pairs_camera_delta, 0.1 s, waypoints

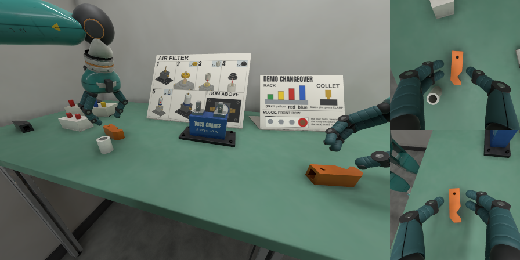R 288 38 245, -65 66 38, 9 -43 90, 41, tips 0 -30 145, 12 28 146, -12 28 146. L -280 -44 421, -28 76 59, 60 -34 72, 42, tips 0 30 145, 12 -29 147, -12 -29 147. Base. Head 30 26. Camera 216, 0 -90 -43

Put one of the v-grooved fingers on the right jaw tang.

R: position x=+0 y=-1 z=-1 grip=+1 thumb thumb_x=+0 thumb_y=+1 thumb_z=-1 index index_x=+0 index_y=+0 index_z=+0 middle middle_x=+0 middle_y=+0 middle_z=+0 | L: position x=+2 y=+10 z=+8 grip=-11 thumb thumb_x=+0 thumb_y=-5 thumb_z=-1 index index_x=+0 index_y=+4 index_z=+0 middle middle_x=+0 middle_y=+4 middle_z=+0 | base forward=+0 left=+0 turn_left=+0.0 | head pan=+0.3 tilt=-0.4
